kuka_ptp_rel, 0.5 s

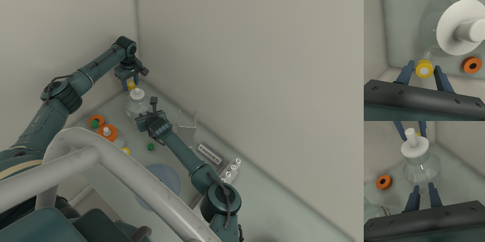R joints 69 -21 -98 48 -120 28 -160, 497 311 116, 36 68 -64, 88 -47 0, 21. L joints 67 42 -54 44 64 -91 77, 575 463 128, 0 0 -100, -99 16 0, 48. Torso joints 449. Base. Camera 134 -33 846, 50 24 -83, 58 -81 12

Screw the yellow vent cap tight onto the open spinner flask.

R: GRIP(15.8)
L: PTP_REL {A1 -1.54, A2 -0.74, A3 4.79, A4 0.11, A5 -3.39, A6 -1.29, A7 55.51}
